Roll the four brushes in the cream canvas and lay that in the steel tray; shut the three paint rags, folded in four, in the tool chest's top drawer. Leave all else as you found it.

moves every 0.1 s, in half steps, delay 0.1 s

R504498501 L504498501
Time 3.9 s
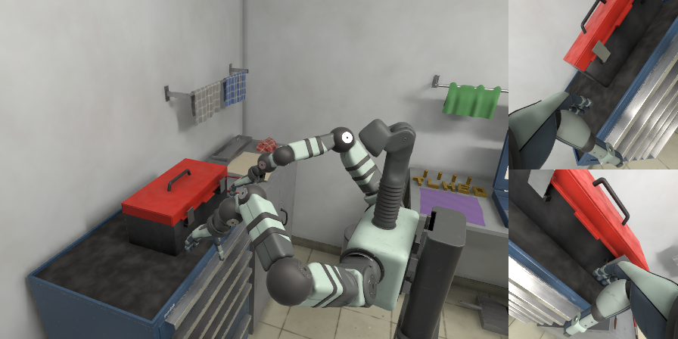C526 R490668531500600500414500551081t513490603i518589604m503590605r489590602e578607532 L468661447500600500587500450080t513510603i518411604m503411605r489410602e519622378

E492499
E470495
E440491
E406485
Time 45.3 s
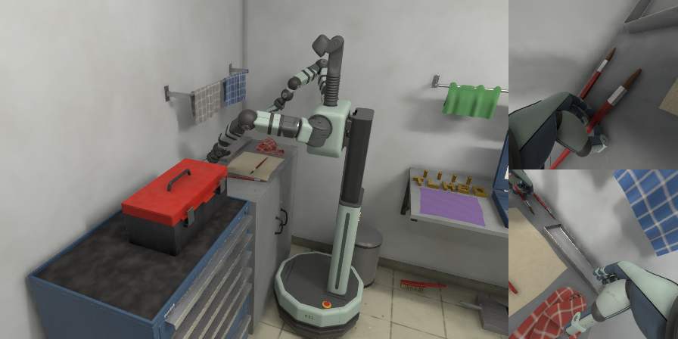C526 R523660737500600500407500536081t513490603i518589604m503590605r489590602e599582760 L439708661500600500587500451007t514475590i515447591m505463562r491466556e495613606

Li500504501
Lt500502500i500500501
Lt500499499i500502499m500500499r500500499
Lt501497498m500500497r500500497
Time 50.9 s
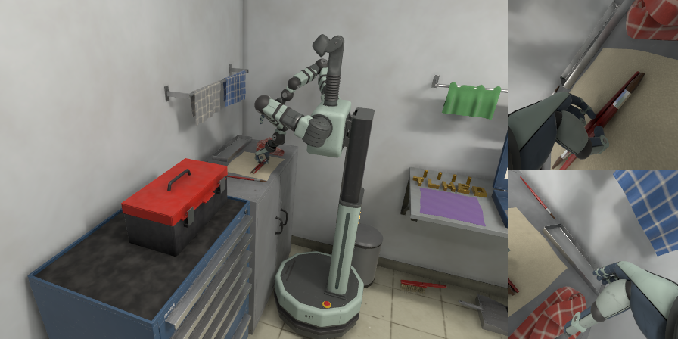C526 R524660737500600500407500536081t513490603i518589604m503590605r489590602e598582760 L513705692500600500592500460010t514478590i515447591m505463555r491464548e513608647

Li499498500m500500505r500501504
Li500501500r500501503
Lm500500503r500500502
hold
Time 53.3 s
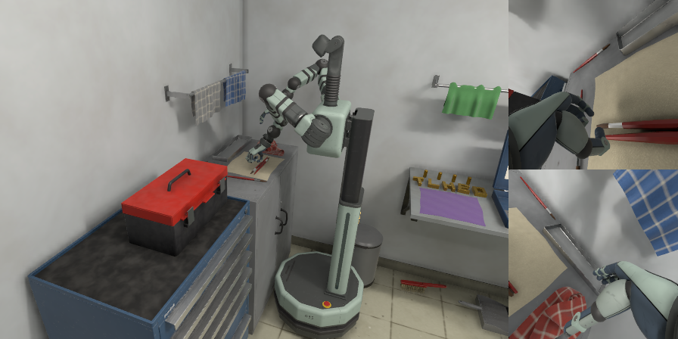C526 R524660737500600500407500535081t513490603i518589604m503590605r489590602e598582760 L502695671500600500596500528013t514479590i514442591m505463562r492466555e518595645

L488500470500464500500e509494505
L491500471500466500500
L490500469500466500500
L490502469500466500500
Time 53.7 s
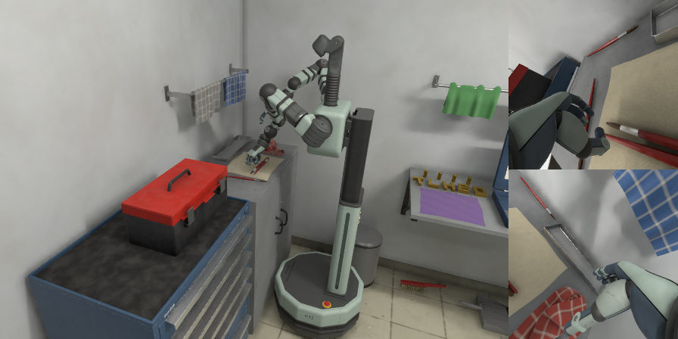C526 R524660737500600500407500535081t513490603i518589604m503590605r489590602e598582760 L500695664500600500583500555013t514479590i514442591m505463562r492466555e517594645

L488502470500466500500e497502499
L488500470500466500500e503496501
L491498471500464500500
L491500471500464500500
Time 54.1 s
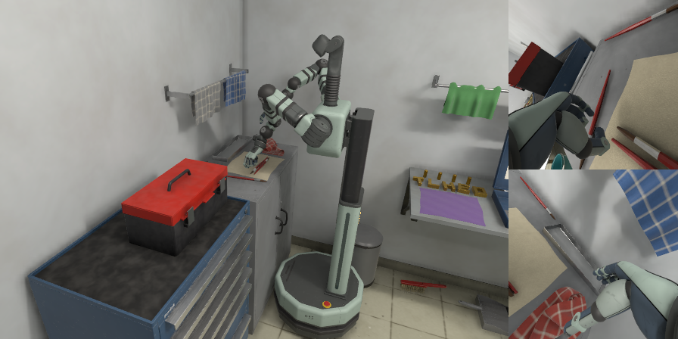C526 R523660737500600500407500535081t513490603i518589604m503590605r489590602e598582760 L497695658500600500566500575013t514479590i514442591m505463562r492466555e516594644

L490502469500466500500
L488502468500466500500
L490504469500466500500e493504494
L492508473500468500500e498504501
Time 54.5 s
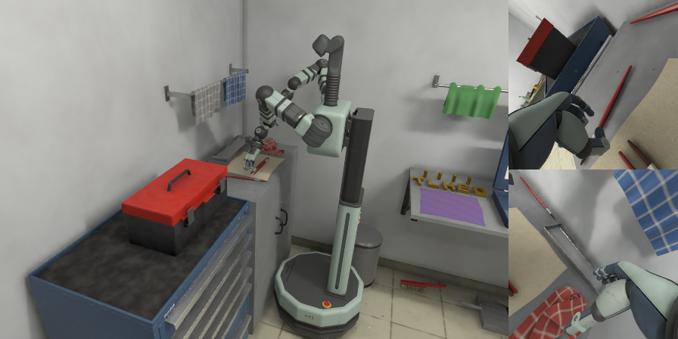C526 R523660737500600500407500535081t513490603i518589604m503590605r489590602e598582760 L495696653500600500547500588013t514479590i514442591m505463562r492466555e513596641

L494514479500474500500
L493524483500480500500
L494530485500484500500
L497526488500488500500
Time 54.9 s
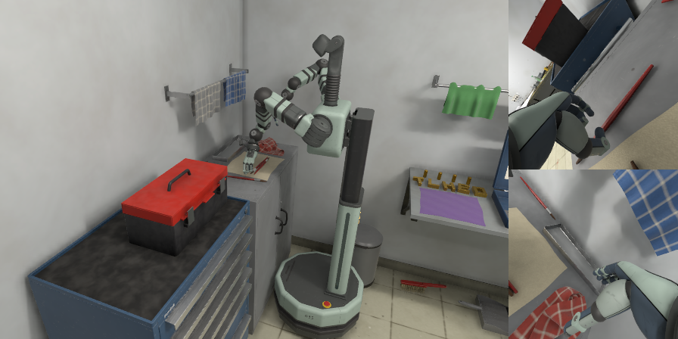C526 R524660737500600500407500535081t513490603i518589604m503590605r489590602e598582760 L493699649500600500529500596013t514479590i514442591m505463562r492466555e512598641

L500518494500494500500
hold
hold
hold
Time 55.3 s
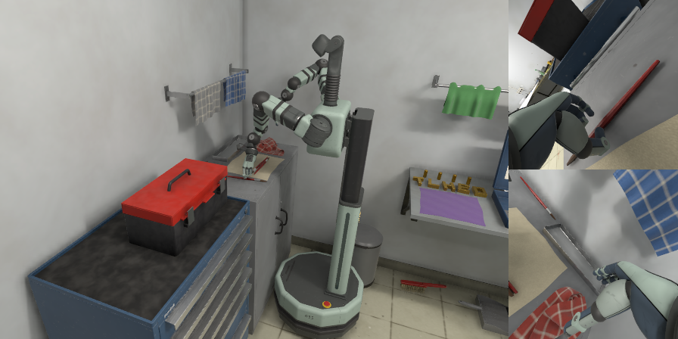C526 R523660737500600500407500535081t513490603i518589604m503590605r489590602e598582760 L493703647500600500523500597013t514479590i514442591m505463562r492466555e510602641

hold
L501504497
L501508497
L501514497
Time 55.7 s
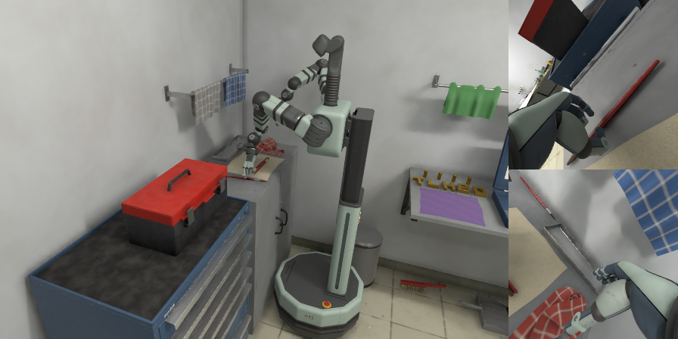C526 R524660737500600500407500535081t513490603i518589604m503590605r489590602e598582760 L493704647500600500523500597013t514479590i514442591m505463562r492466555e510602641

L501516497
L501514497
L501512497
L501510497
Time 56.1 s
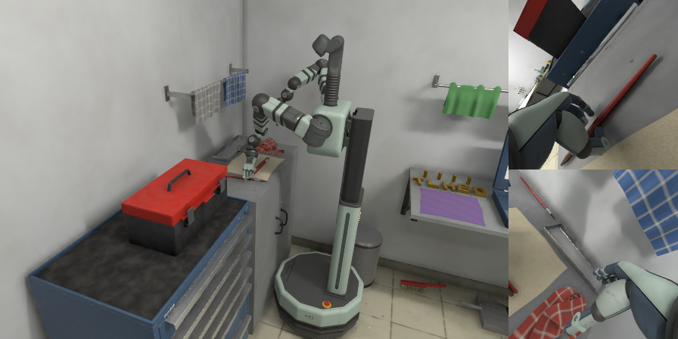C526 R523660737500600500407500535081t513490603i518589604m503590605r489590602e598582760 L493707647500600500523500597013t514479590i514442591m505463562r492466555e510605642

L500506496
hold
Li500500501
L501500497500498500500
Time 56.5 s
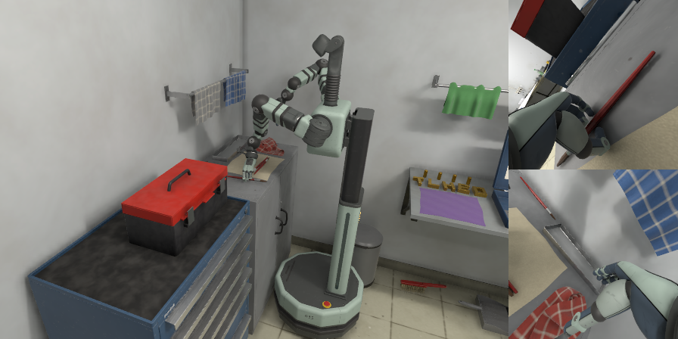C526 R524660737500600500407500535081t513490603i518589604m503590605r489590602e598582760 L492708647500600500523500597013t514479590i515442591m505463562r492466555e510606642

Li499500501
hold
Lt500499500i500501501
Lt500495500i500504500
Li500505500
